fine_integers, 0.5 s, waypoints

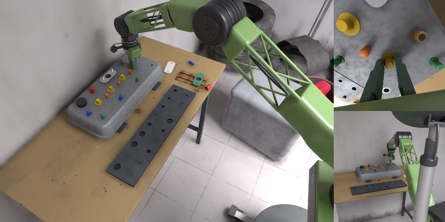R 1041 -351 89, 0 0 -100, 79 -62 0, 23. Camera 537 497 933, 23 -59 -77, -93 -36 0
104126,-35052,8851,28207,13727,-23,2337

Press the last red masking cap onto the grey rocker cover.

104108,-35058,12350,28207,13732,-25,2337
